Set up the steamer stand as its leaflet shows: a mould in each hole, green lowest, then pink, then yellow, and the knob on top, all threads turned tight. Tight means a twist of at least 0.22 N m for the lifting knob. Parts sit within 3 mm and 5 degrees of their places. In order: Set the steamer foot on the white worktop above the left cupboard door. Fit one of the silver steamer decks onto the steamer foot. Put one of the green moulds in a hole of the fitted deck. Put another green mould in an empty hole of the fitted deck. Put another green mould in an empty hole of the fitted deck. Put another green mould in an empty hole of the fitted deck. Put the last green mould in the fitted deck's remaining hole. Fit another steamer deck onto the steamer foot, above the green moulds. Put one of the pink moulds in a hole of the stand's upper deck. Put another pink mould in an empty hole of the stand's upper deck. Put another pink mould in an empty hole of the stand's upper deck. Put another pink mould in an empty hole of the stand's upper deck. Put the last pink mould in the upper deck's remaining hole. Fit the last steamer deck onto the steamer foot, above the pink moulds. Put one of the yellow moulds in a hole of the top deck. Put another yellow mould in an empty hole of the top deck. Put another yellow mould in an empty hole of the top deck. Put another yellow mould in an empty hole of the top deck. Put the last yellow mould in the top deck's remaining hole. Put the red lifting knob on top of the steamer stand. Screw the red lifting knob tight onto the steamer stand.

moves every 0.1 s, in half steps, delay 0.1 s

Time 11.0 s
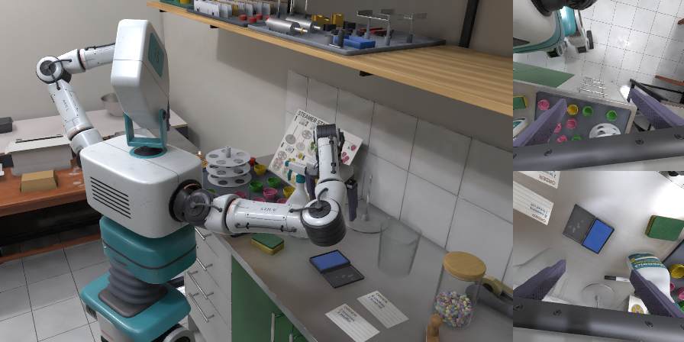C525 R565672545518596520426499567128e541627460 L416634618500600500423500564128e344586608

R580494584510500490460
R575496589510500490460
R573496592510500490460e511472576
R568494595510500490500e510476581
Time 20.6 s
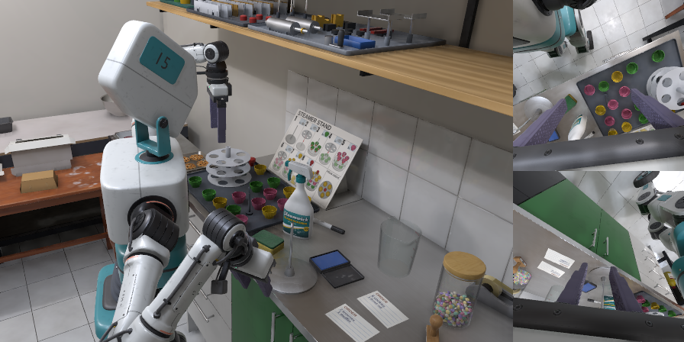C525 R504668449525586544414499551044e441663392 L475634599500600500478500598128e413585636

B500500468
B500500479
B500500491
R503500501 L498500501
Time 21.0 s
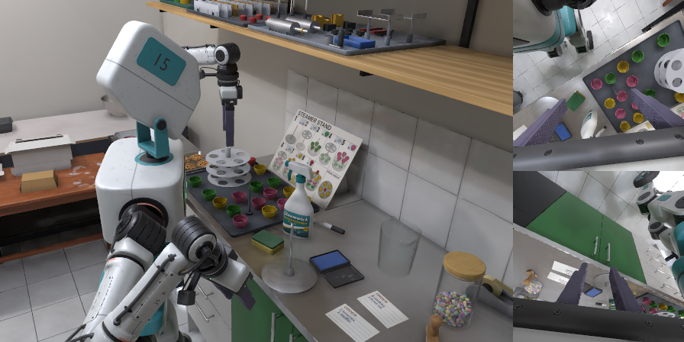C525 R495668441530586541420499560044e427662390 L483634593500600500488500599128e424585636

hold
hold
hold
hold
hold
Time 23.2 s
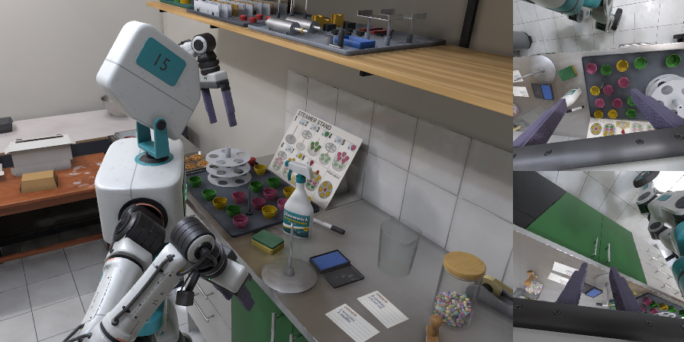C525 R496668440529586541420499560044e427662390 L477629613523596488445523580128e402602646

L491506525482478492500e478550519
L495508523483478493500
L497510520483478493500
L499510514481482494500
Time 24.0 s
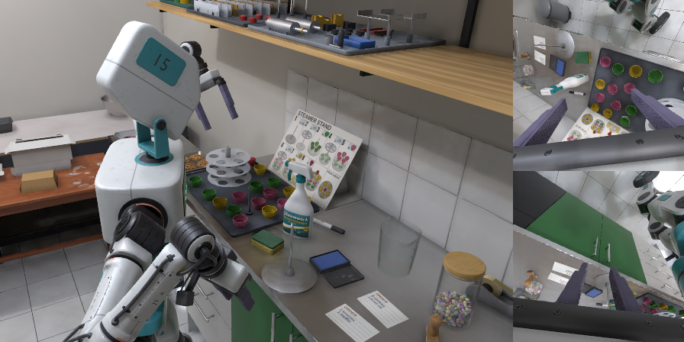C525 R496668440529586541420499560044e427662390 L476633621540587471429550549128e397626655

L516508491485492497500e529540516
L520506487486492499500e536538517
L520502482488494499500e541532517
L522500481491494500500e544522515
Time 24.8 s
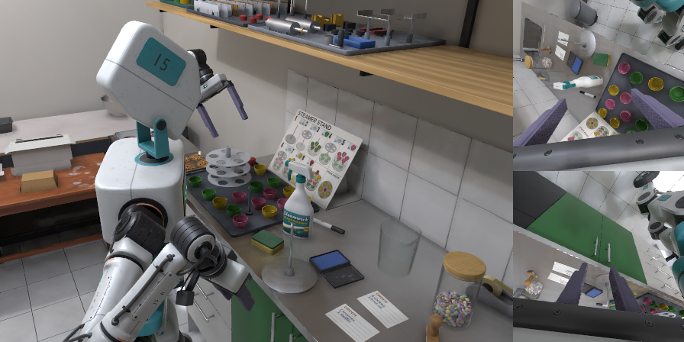C525 R496668440530587541420499560044e427662390 L484633615546579460425559531128e413640661

L519488472502496499500
Re499500498 L519488467504498500500e544480501
L521496459512508501500e539468497
L526512443522524499500e546458496
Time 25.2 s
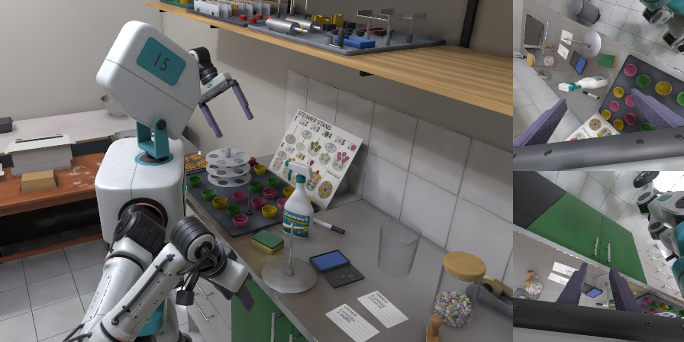C525 R496668440529587541420499560044e427662390 L489631608546580462424558529128e423638662

L526534431531542499500e551456493
L521550429532554501500e544456490
L511556437530558502500e541460487
L504558445530556502500e538462486
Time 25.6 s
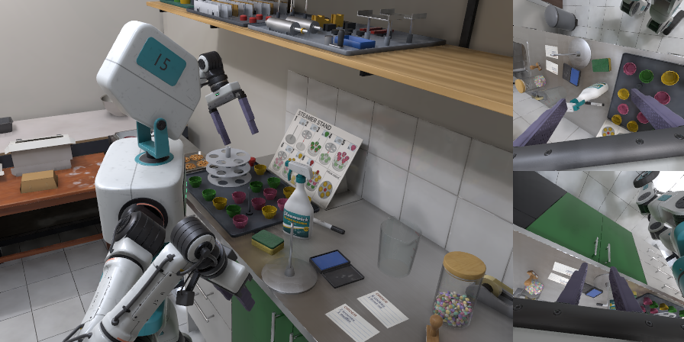C525 R496668440529587541420499560044e427662390 L494638595536587468437548561128e433628660

L499560453529554503500e533462485
L494558460525552505500e527462483
L490556469523548505500e523462483
L489554476521544505500e520464482
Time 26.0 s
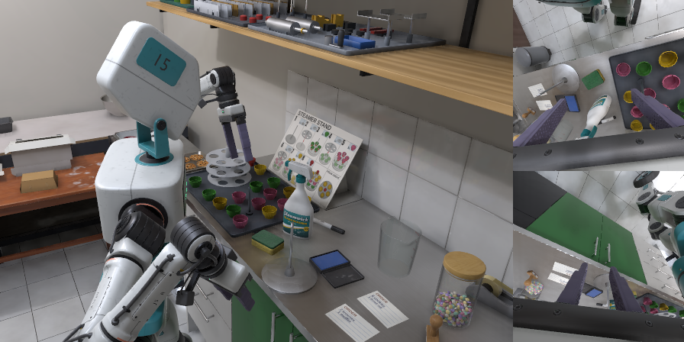C525 R496668440529587541420499560044e427662390 L494651584522595476468530590128e441619657

L487550484519540506500e516466482
L485546490517536507500e513468482
L485542494515532508500e513470482
L486538499515528506500e511474483
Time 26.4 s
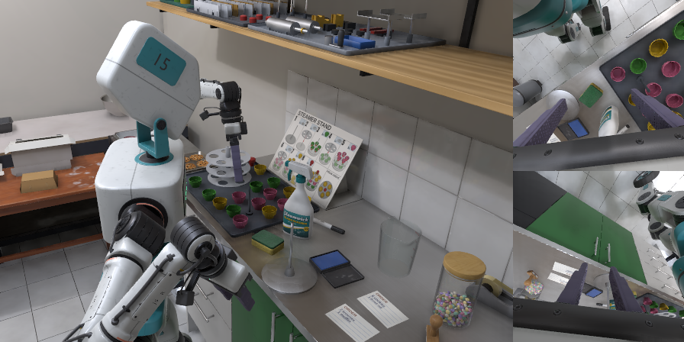C525 R496668440529587541420499560044e427662390 L491662580511598486497515599128e445611652

L488534502512524505500e508476485
L487530505510522506500e506480485
L487526505510520506500e504480486
L488520504509516504500e504482486
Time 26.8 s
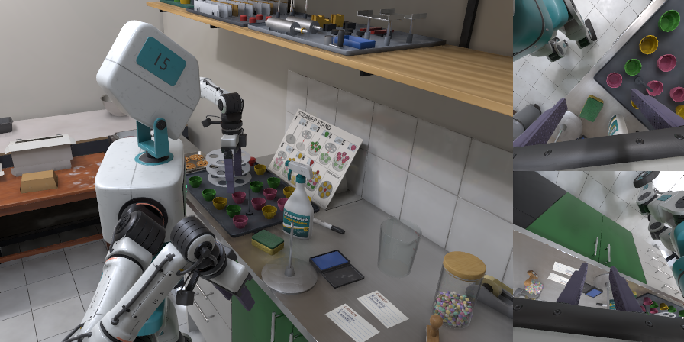C525 R496668440530587541420499560044e427662390 L488670580504600494517505598128e447606649

L493516504506512503500e503486489
L494512506505508504500e502490492
L496508505504506503500e502494495
L496504502e501496497
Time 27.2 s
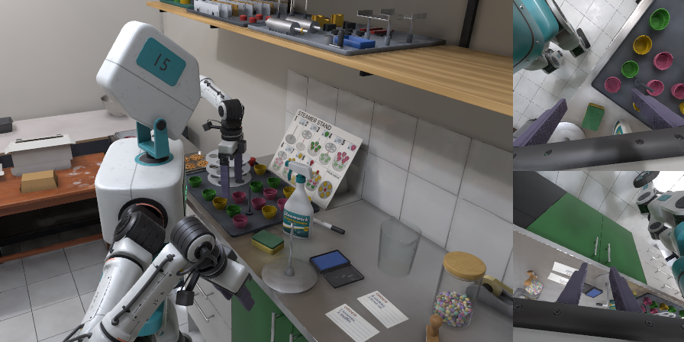C525 R496668440529587541420499560044e427662390 L486674581500600499526501596128e448603647

L500502500500502500500e500498500
L500500500
L500500500
hold
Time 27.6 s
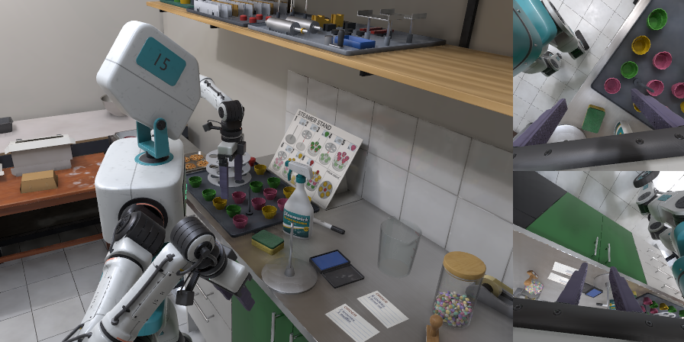C525 R496668440529587541420499560044e427662390 L486675582500600500528500596128e448602646

L500500504500500500460
L498500530498500496460
L497500561498500492460
L494498585496500488500e431594562
L494498599497500486500
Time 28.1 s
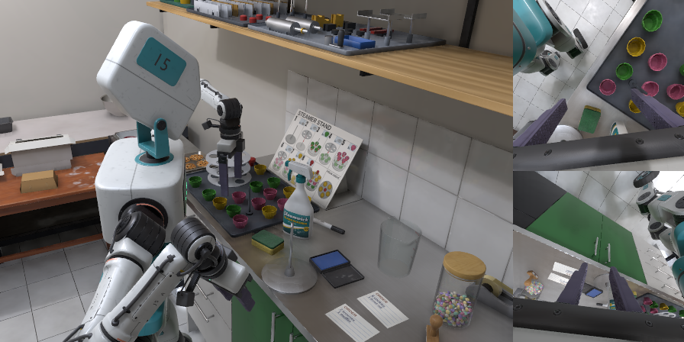C525 R496668440529586541420499560044e427662390 L485674588503600499528500596127e442609652

L495498605499498485460
L495498603500500487460
L495498603500500487477
L495498605499500485500
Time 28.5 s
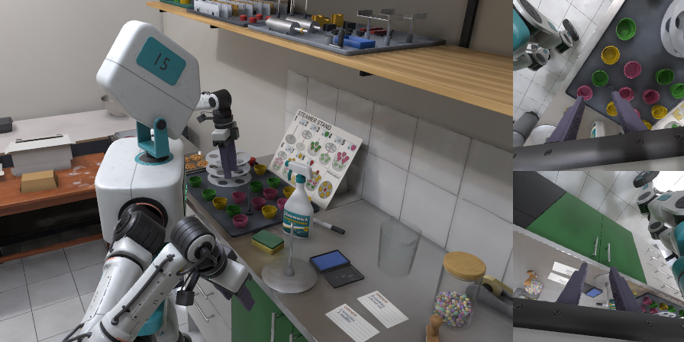C525 R496668440529586541420499560044e427662390 L484674610514599495528501596048e424635662

L494498606497500486500e440582489
L494498606498498488500e442558486
L493498604500498487500e448538483
L493496604500500487500e450524484
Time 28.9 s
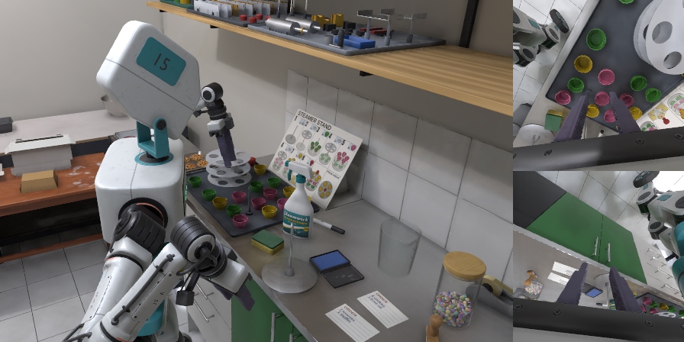C525 R496668441529586541420499560044e427662390 L483674633525596491528502596044e410654660

L494496606499500485500e450508484
L495496605499500485500e456498485
L495494605499498485500e462488489
L496494607499498485500
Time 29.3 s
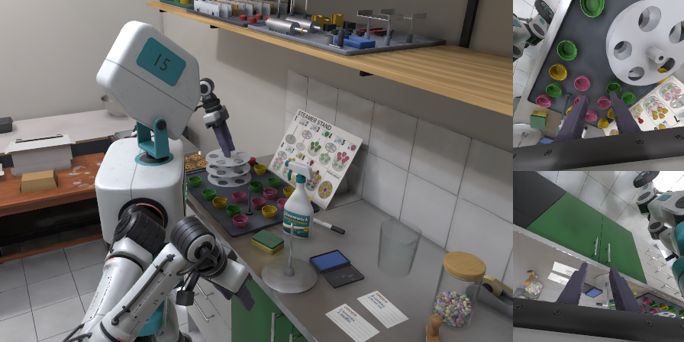C525 R496668440530586541420499560044e427662390 L481673656535593488528501596044e399657657

L496494607499500485500
L496494602499500485500
L497496586500498487500
L500496566500498491500
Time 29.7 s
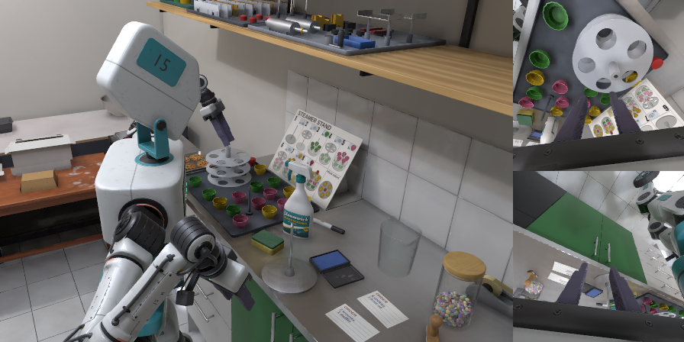C525 R496668440530586541420499560044e427662390 L480672678545588485528501596044e396655656

L502496538502500495500
hold
hold
hold
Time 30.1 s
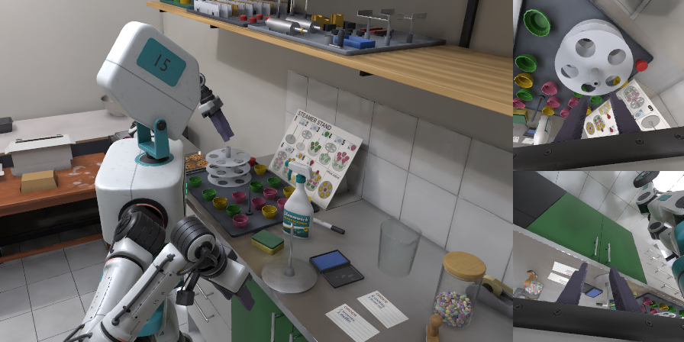C525 R496668441530586541420499560044e427662390 L480672687549586485528500596044e398654657

L502528499
L501554497e483520489
L499558498
L500546500500500500468
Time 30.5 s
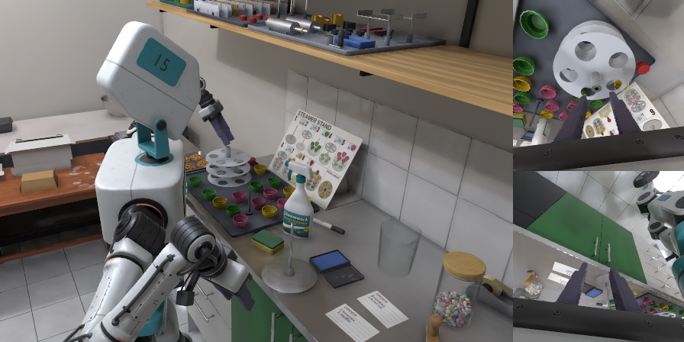C525 R496668440529587541420499560044e427662390 L480678687549586486528500596044e395656655

L499528498
L502512499
L500504500
hold
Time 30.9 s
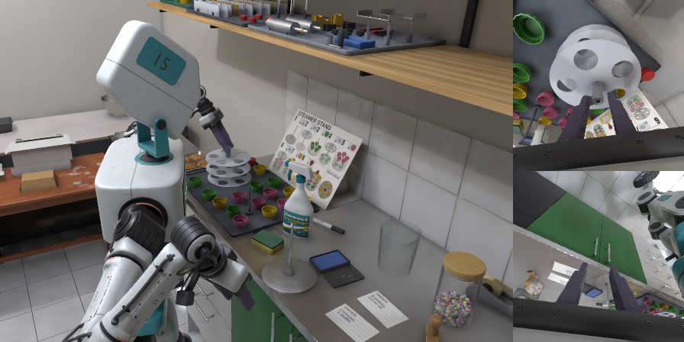C525 R496668440529587541420499560044e427662390 L480684687549586486528500596026e393658654

hold
hold
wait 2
L503476485
L506456465500498500500
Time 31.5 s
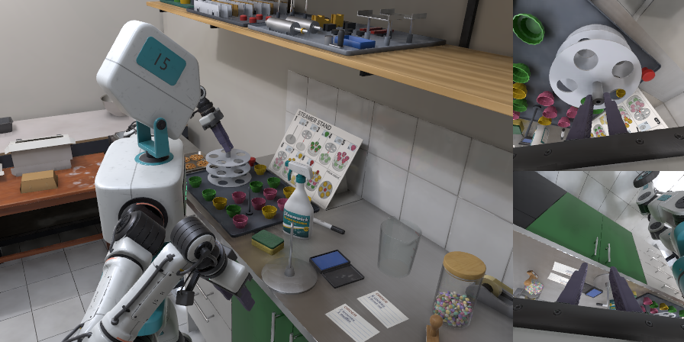C525 R496668441529587541420499560044e427662390 L480684686549586486528500596022e393658654

L513456436
L518468411499498498500e493510495
L519474401499496498500e495510496
L520476398498496501500e499508498
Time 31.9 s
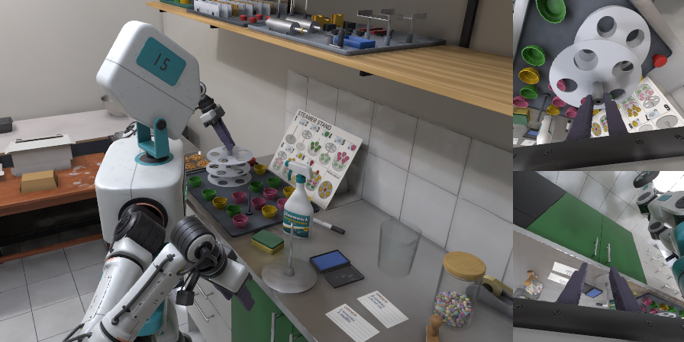C525 R496668440529587541420499560044e427662390 L483676671550586487526499597022e392658653

L520476398497498499500
L520474398497498499500
L520474398498496501500
L520476398e527486517
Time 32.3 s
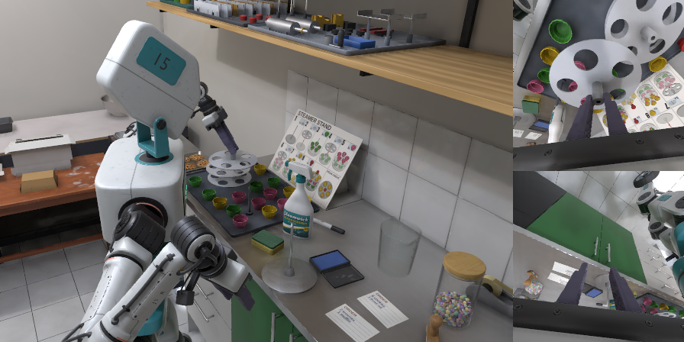C525 R496668441529587540420499560044e427662390 L487671649550586489522500597022e393658654

L519476396499498498500e537482518
L520474398499496498500e548472522
L522474397
L522474397497498499500
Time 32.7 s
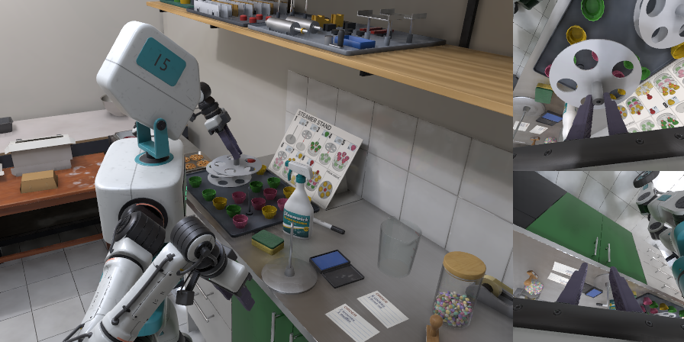C525 R496668441529587540420499560044e427662390 L491666626550586491519499598022e401653658

L520476398497498499500
L520474398497498499500
L520474398499496498500
L522476397
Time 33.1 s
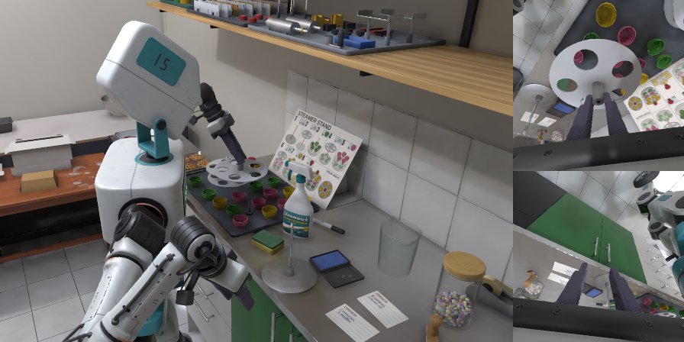C525 R496668441530587540420499560044e427662390 L495660604551586492516500599022e418641662

L523476396498498501500e611414478
L527476399498496501500e609408461
L532480400
L538486402499498498500
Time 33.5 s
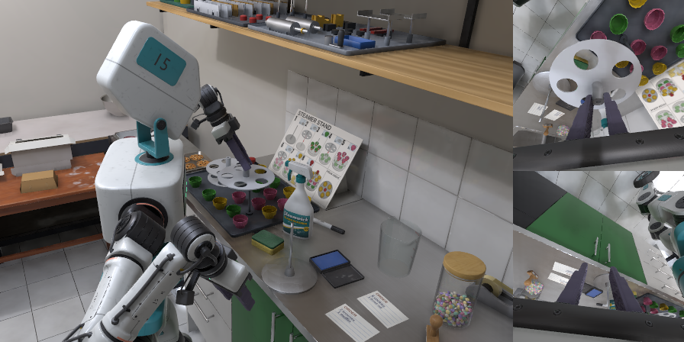C525 R496668441530587540420499560044e427662390 L501656582550586494513499599022e444622657

L547492406497496499500
L553496410497496499500
L561502415499496498500e574462423
L568506420499496498500e565472424
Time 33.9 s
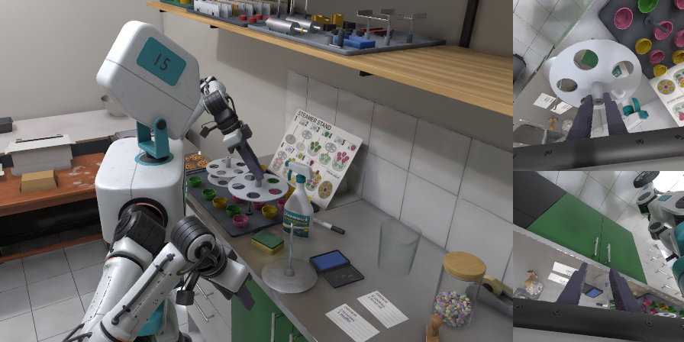C525 R496668440529587540420499560044e427662390 L511655562550586495510500599022e465608641

L575510428499496498500e560486426
L578514435e554496432
L569514447499498498500
L552512462499498498500
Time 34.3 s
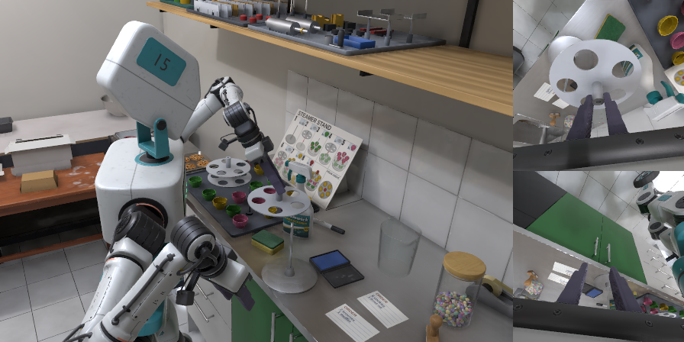C525 R496668440530587540420499560044e427662390 L527658546550586497507499600022e479604624

L531506481
hold
hold
hold
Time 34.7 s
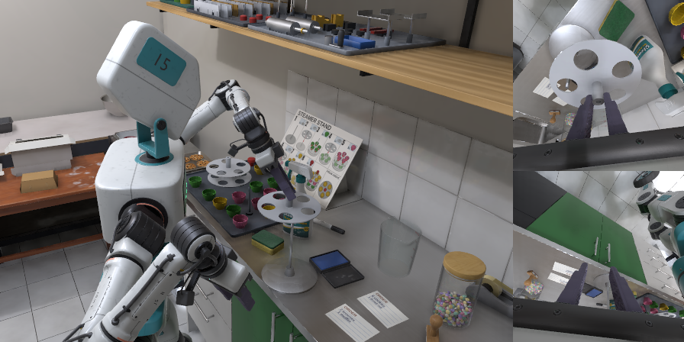C525 R496668440529587541420499560044e427662390 L532659542551586497507500600022e484605618

L500498500
hold
L501498486
L501500461
L503502439
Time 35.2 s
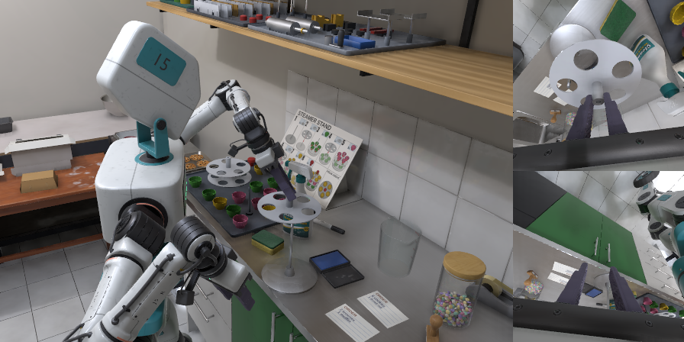C525 R496668441529587541420499560044e427662390 L532659540551586497507500600022e484605617

L506500426
L506502435
L502506458e509494461
L500508479
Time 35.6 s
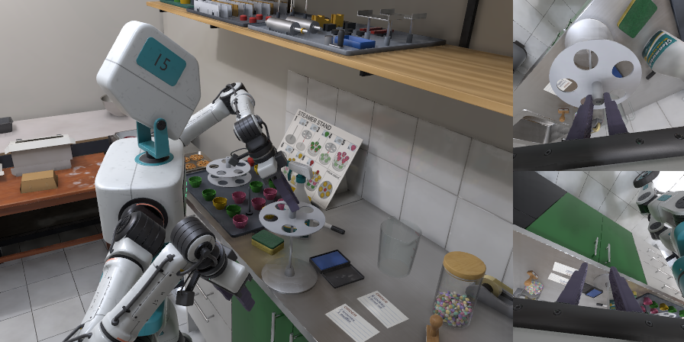C525 R496668440529587541420499560044e427662390 L533660526551586497506499600022e489603603

L501508493
L502512499
L500514500
L498510501
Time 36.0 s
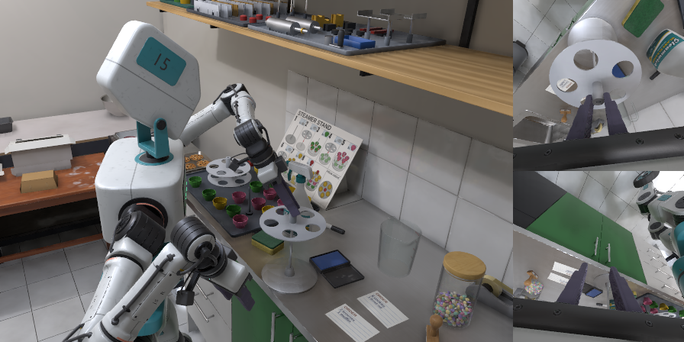C525 R496668440529587541420499560044e427662390 L534663524551586497507500600022e490604601

hold
hold
hold
L500528500
L500558500
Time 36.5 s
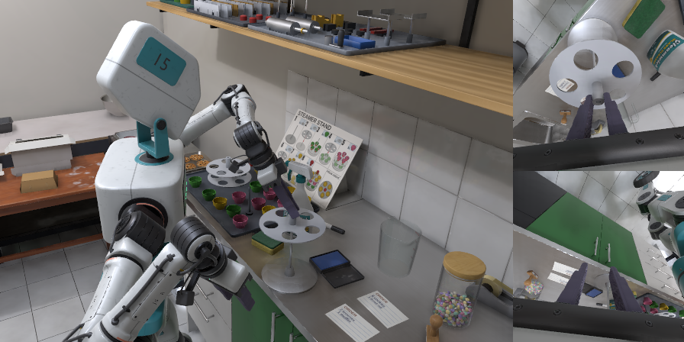C525 R496668440529587541420499560044e427662390 L533664524551586497507500600022e490604601

L500576500
L500582500e516530496
L500584500e516532496
L500584500e517536493
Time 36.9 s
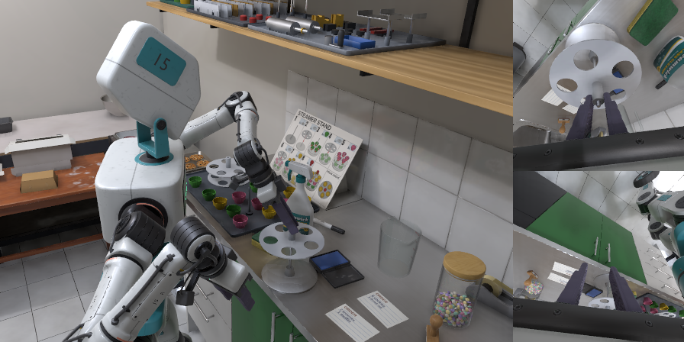C525 R496668440529587541420499560044e427662390 L534679524551586497507500600022e493610600

L498580501e516536491
L498572501e515534490
L500554500
L500534500500500500522
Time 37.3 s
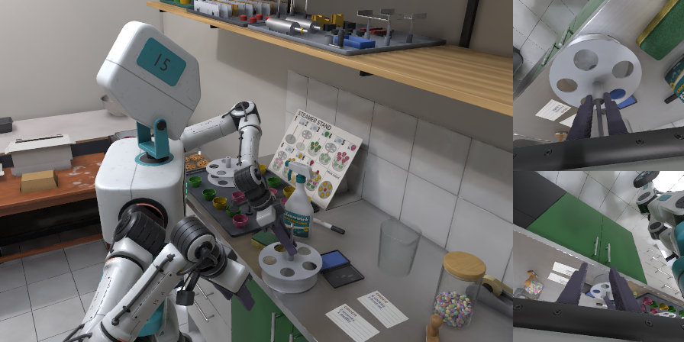C525 R496668440529587541420499560044e427662390 L533697524551586497507500600022e497618598

L498514501
hold
hold
hold
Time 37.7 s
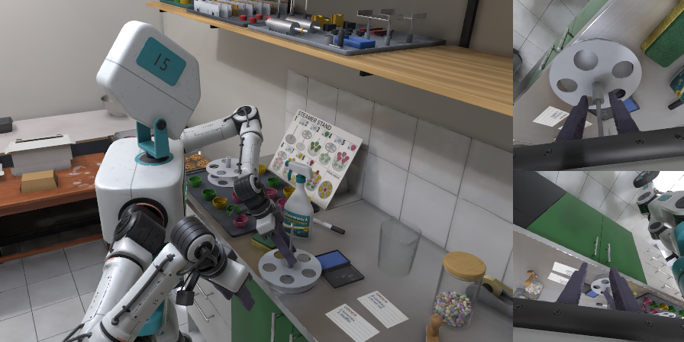C525 R496668440530587541420499560044e427662390 L533701524552586497506500600044e498621598

hold
L491468500500500500521
L477440503
L449440519499500503500e479458525
L430456543500500504500
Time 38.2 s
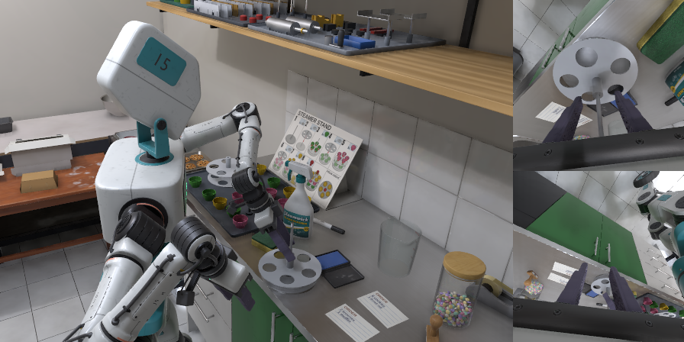C525 R496668440529587541420499560044e427662390 L531695524552586497507500600065e497617599

L444474573500500509500
L469488599502498512500
L485494611501498515500
L489494613500500513500e437514610
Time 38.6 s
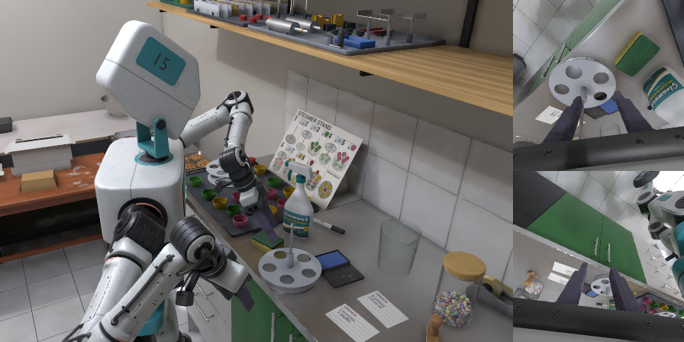C525 R496668440529586541420499560044e427662390 L520688539547588497506500600065e490613615

L489494613502500512500e427514605
L489494613503500514500e423522594
L489494613501500515500e419528585
L490494612503498514500e418530576
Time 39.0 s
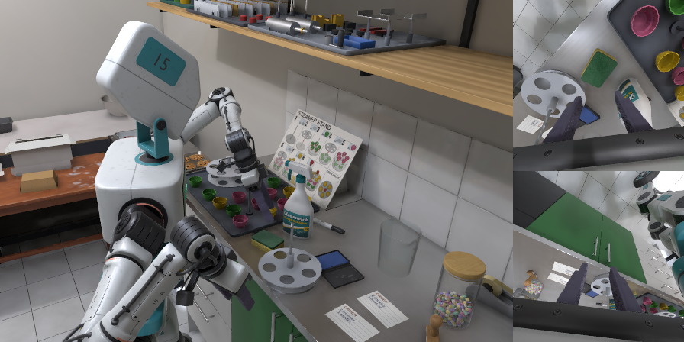C525 R496668440530586541420499560044e427662390 L517686564538593497507500600065e474617639

L490496612502498512500e420532562
L489500613502500512500e418536554
L489504613503500514500e425534543
L489508613503498514500e433532532
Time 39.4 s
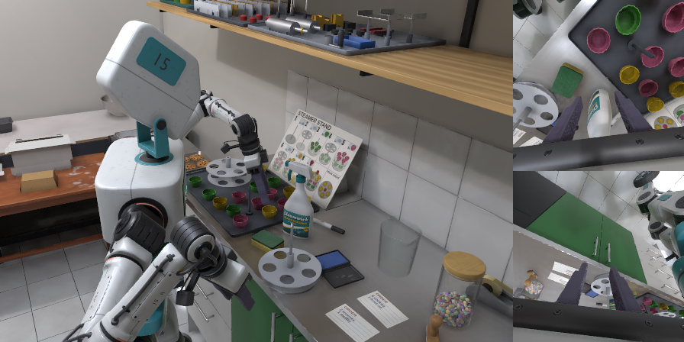C525 R496668440530586541420499560044e427662390 L515685588529596497507501600065e455625654

L489514610503498514500
L489516610502500512500
L489520610502500512500
L489524610503500514500
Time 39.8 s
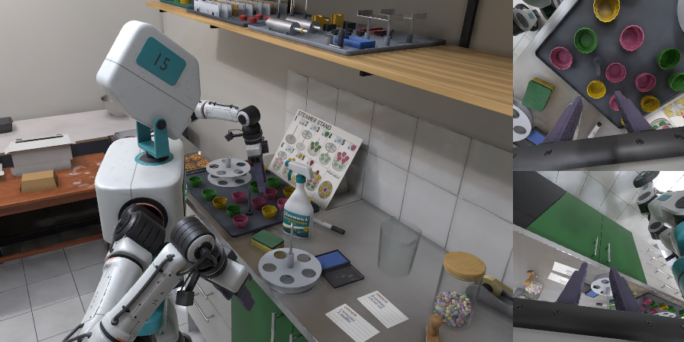C525 R496668440529586541420499560044e427662390 L512688613518598498507501600065e441632660

L488530609503500514500
L490532608504498512500
L490534608504498512500
L491534605502500512500
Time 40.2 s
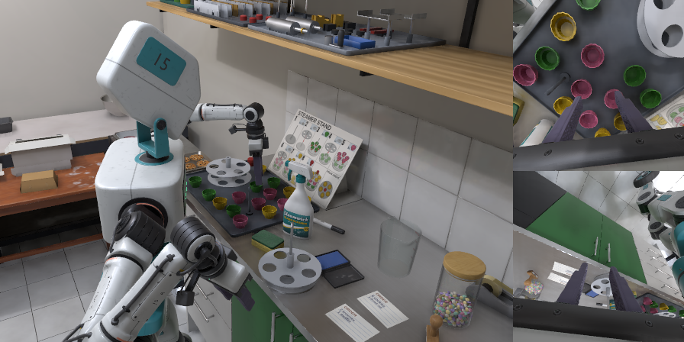C525 R496668440530586541420499560044e427662390 L510694637509600498506501600065e433637662

L492528591504500512500
L494522569505500509500
L498512538
hold
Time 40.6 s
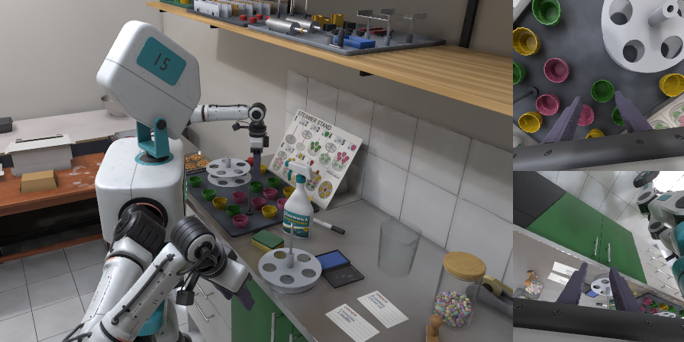C525 R496668441530586541420499560044e427662390 L508700657500600499506501600065e433639662

hold
hold
hold
L499524498
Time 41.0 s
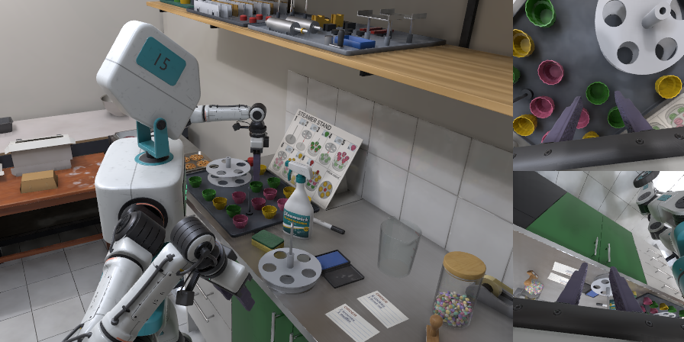C525 R496668440530587541420499560044e427662390 L508701658500600500507500600065e433639662

L500546496e499500498
L501552497
L502542499499500498481
L498526501
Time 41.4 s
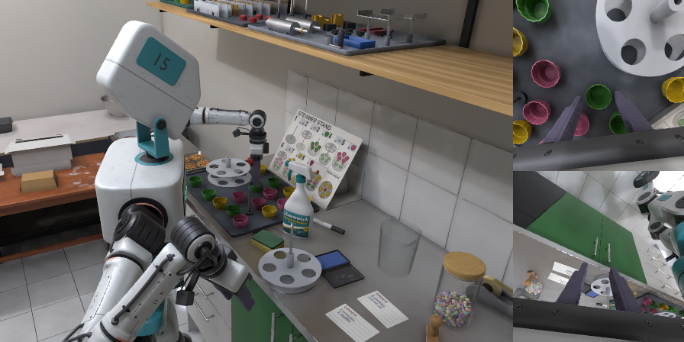C525 R496668441529587541420499560044e427662390 L508708658500600500506500600065e433639662

L498510501
L500502500500500500500
hold
hold
